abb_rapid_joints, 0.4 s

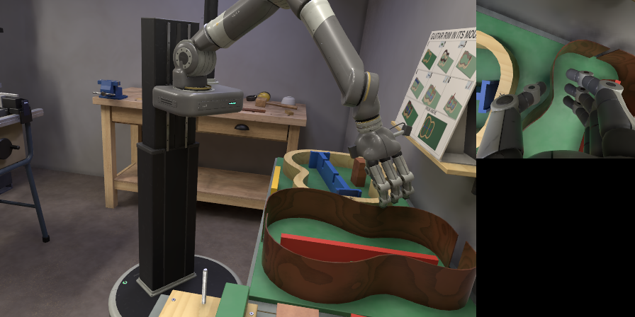R joints -16 49 -18 88 43 39 -10, 765 108 998, 33 26 -91, 79 -60 11, 34, tips 0 -30 176, 30 27 178, 0 27 178, -30 27 178. Torso joints 884. Base. Camera 1114 -776 1346, -68 66 -32, 68 73 7
MoveAbsJ [-16.1,48.9,-18.3,88.1,42.7,39.1,-9.9], vmax, fine, tool0;
g_MoveTo 33.8;
Set_thumb [0.0,-29.6,176.1];
Set_index [30.3,27.3,178.1];
Set_middle [0.0,27.5,177.9];
Set_ring [-30.3,27.4,178.2];
Set_torso [883.5];
Set_base [0.0,0.0,0.0];

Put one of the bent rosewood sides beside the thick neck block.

MoveAbsJ [-14.5,51.9,-15.8,87.9,45.6,35.7,-11.9], vmax, fine, tool0;
g_MoveTo 19.8;
Set_thumb [0.0,-21.6,175.1];
Set_index [30.3,21.1,178.1];
Set_middle [0.0,21.5,177.9];
Set_ring [-30.3,21.2,178.2];
